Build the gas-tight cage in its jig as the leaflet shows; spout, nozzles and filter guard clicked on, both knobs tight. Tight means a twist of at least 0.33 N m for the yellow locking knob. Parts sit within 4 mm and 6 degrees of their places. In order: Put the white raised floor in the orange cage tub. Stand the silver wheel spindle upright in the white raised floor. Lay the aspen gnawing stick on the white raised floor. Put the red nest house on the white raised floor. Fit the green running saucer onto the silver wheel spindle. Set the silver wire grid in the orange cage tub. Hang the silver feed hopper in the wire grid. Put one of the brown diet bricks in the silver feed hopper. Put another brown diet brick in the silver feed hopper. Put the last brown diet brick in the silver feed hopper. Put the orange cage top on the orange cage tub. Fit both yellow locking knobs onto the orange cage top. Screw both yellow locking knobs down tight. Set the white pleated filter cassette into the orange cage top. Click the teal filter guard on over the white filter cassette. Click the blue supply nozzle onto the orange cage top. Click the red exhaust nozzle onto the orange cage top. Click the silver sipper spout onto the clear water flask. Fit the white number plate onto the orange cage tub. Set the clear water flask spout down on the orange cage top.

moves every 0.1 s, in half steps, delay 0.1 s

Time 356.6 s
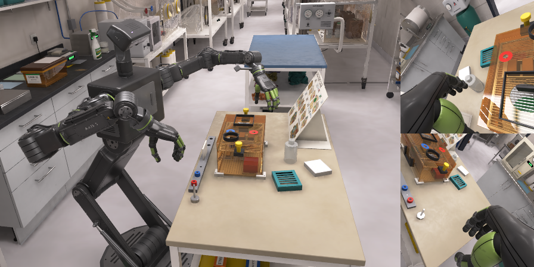C526 R461638495500600500594500534038t515520624i521574625m504573625r488574622l472576609e370617486 L564656635500600499454501589093t515507624i521400626m504399625r487399621l472400605e504619712

B502495489
B505491479
B508484461
B511477447
B513473437
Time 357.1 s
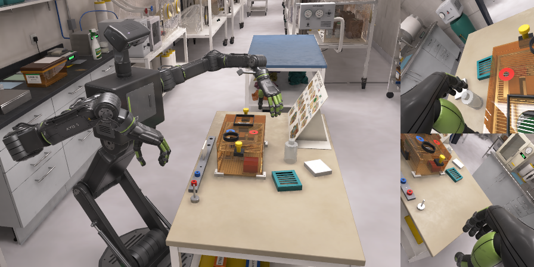C526 R451637488499600499597501525038t515520624i521574625m504573625r488574622l472576609e358617484 L565657618500600497461502592093t515507624i521400626m504399625r487399621l472400605e511619698

B514471433
B514472435
B512475442
B510480452
B507486467
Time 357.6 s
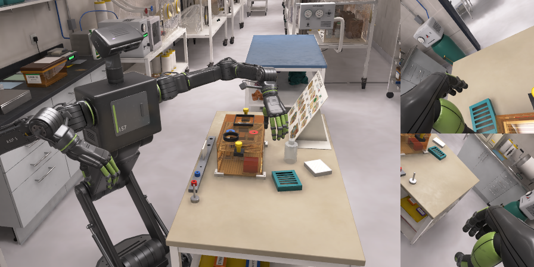C526 R414638462500600500600500500038t515520624i521574625m504573625r488574622l472576609e322617485 L557657560499600499486501599093t515507624i521400626m504399625r487399621l472400605e527619650

B503493484
hold
hold
hold
hold
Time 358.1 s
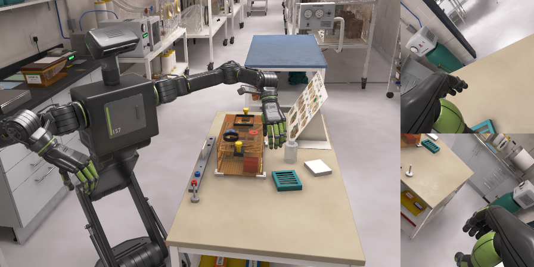C526 R407638461500600500600500496038t515520624i521574625m504573625r488574622l472576609e319617485 L554657551499600498490502600093t515507624i521400626m504399625r487399621l472400605e528619645

hold
hold
hold
hold
hold
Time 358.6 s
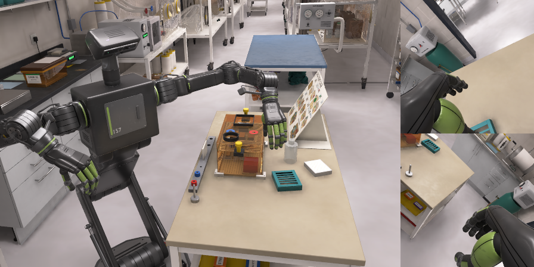C526 R407638460500600500600500496038t515520624i521574625m504573625r488574622l472576609e319617485 L554657551499600498490502600093t515507624i521400626m504399625r487399621l472400605e528619645

L510492507500490500500
L526488515500478500500
L550500528498460501500
L570520539498442501500
L583536544498430501500
